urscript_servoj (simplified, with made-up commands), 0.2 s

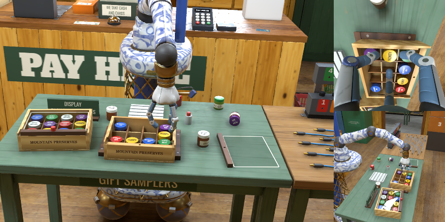R joints -10 64 -2 55 4 61 35, 673 105 94, 0 4 -100, 88 -47 -2, 51, tips 0 -33 146, 30 17 146, -29 17 146. Torso joints 590. Base. Camera 1962 109 760, -90 0 -43, -2 100 4
servoj([-0.1670, 1.1115, -0.0294, 0.9575, 0.0760, 1.0655, 0.6048])
rq_move(163)
set_thumb([0.000, -0.033, 0.146])
set_index([0.030, 0.017, 0.146])
set_middle([-0.029, 0.017, 0.146])
set_torso([0.590])
set_base([0.000, 0.000, 0.0000])

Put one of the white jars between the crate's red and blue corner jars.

servoj([-0.1677, 1.1000, 0.0180, 0.9747, 0.0344, 1.0558, 0.4193])
set_index([0.029, 0.017, 0.147])
set_base([0.000, 0.000, -0.0002])
